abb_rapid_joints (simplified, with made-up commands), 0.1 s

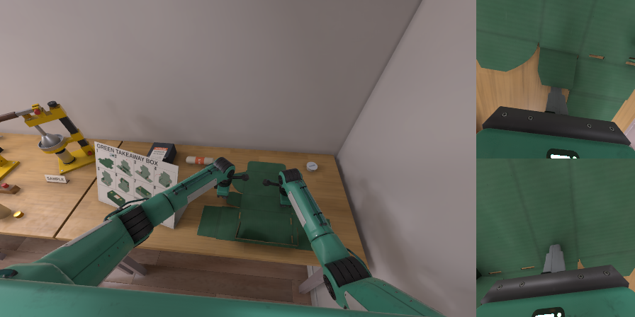R joints 25 3 -20 63 11 -87 -71, 612 -167 895, 0 -2 -100, 100 -5 0, 0. L joints 40 12 -57 62 39 -81 -53, 622 105 920, 0 2 -100, -100 4 1, 0. Torso joints 942. Base. Camera 133 8 1732, 67 5 -74, 7 -100 0
T_ROB_R: MoveAbsJ [25.1,3.4,-20.5,63.5,10.5,-86.7,-70.5], v10, fine, tool0;
T_ROB_R: g_MoveTo 0.0;
T_ROB_L: MoveAbsJ [40.0,12.3,-57.3,61.8,38.7,-81.3,-52.8], v10, fine, tool0;
T_ROB_L: g_MoveTo 0.0;
Set_torso [942.2];
Set_base [0.0,0.0,0.0];

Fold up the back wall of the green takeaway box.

T_ROB_R: MoveAbsJ [24.9,3.1,-20.5,62.8,10.8,-85.9,-70.6], v50, fine, tool0;
T_ROB_L: MoveAbsJ [40.9,10.9,-57.1,64.0,39.1,-83.9,-50.9], v300, fine, tool0;
T_ROB_L: g_MoveTo 0.1;
Set_base [0.0,0.1,0.0];
